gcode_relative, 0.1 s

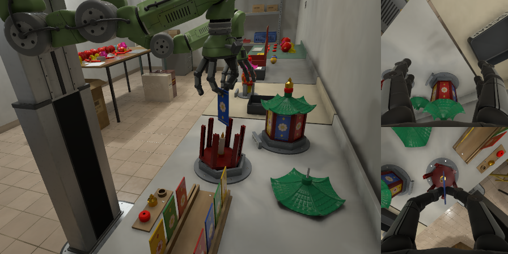R 552 -24 266, -1 -1 -100, -72 -70 1, 0, tips 18 -6 146, 18 7 145, -18 51 146, -18 -51 147. L 547 356 181, 11 -8 -99, 61 79 0, 126, tips 18 74 147, 18 -74 147, -18 -74 147, -18 74 147. Base. Camera 704 -679 473, -32 84 -43, 94 33 -6

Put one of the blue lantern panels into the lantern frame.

T1 G91 G1 X4.3 Y14.6 Z-1.5 A0.0 B-0.3 C3.1 S0.0
T2 G91 G1 X0.2 Y0.4 Z-0.3
